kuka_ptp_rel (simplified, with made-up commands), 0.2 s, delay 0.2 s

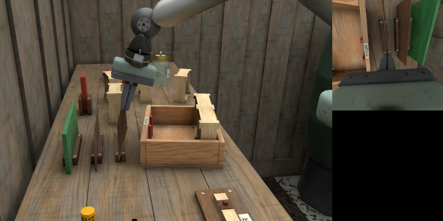R joints -12 54 -23 66 25 49 -104, 756 -7 119, 26 0 -96, 96 0 26, 1. Torso joints 576. Camera 779 827 437, -15 -92 -37, -99 16 1

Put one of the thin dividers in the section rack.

PTP_REL {A1 -0.60, A2 -2.90, A3 -0.56, A4 1.76, A5 -0.94, A6 2.39, A7 1.01}
GRIP(0.4)
